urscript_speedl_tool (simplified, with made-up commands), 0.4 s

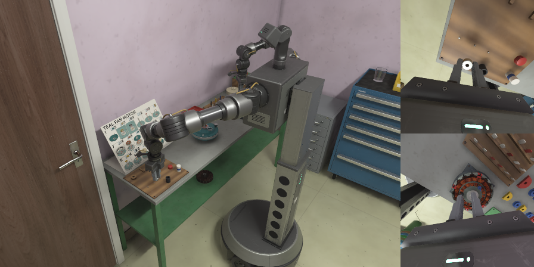R 285 936 1961, 0 100 -1, -18 1 98, 19. L -228 1054 1191, 0 100 0, 46 0 89, 23. Base. Camera 1121, 0 55 84, 100 0 0

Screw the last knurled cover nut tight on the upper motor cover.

right: speedl(in_tool([0.000, 0.000, 0.000, 0.00, 0.00, 0.00]), a=5)
right: rq_move(212)
left: speedl(in_tool([-0.012, 0.169, -0.031, 0.00, 0.02, -0.93]), a=5)
left: rq_move(223)
set_base([0.000, 0.000, 0.000])
